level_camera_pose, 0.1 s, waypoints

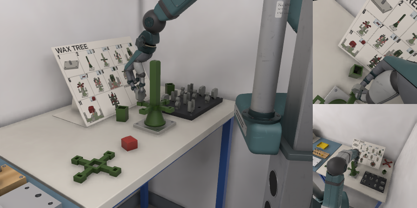R -60 295 975, 20 95 -24, -76 31 57, 1, tips 15 36 124, 16 60 125, 7 44 66. Base. Camera 1220, 0 34 94, 100 -1 0
R485574494520595476424531557001t500500500i500500500m500500500 B500500500

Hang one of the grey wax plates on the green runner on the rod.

R485574493520595476424530557001t500506499i501494498 B500500499
